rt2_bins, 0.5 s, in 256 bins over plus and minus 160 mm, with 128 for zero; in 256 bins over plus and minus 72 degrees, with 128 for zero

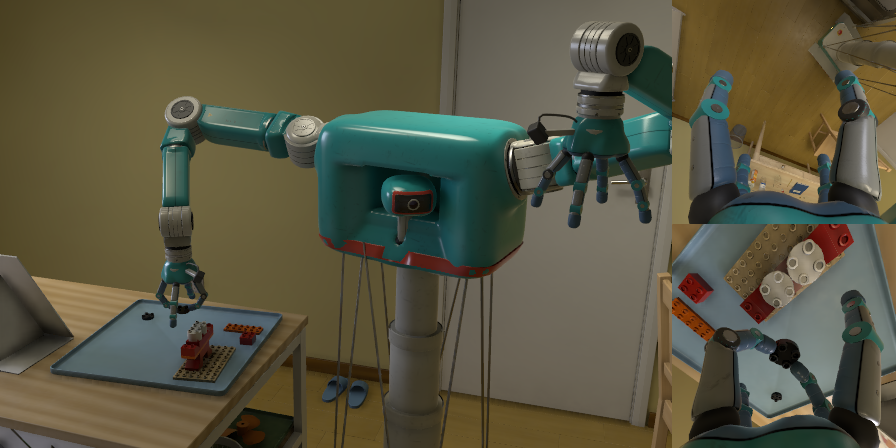R 292 -457 112, 0 1 -100, 49 -87 -1, 26, tips 0 -20 112, 78 0 121, 0 19 111, -81 0 120. L 385 447 519, 0 0 -100, 0 -100 0, 126, tips 0 73 123, 73 0 123, 0 -73 123, -73 0 123. Base. Camera 1367 673 779, -80 -53 -29, -55 84 0

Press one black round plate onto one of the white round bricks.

0 135 171 124 128 129 105 232 128 128 128 128 128 128 128 128 128 128 128 128 128 128 128 128 128 128 0 128 128 128 128 128 128 128 128 128 128 128 128 128 128 128
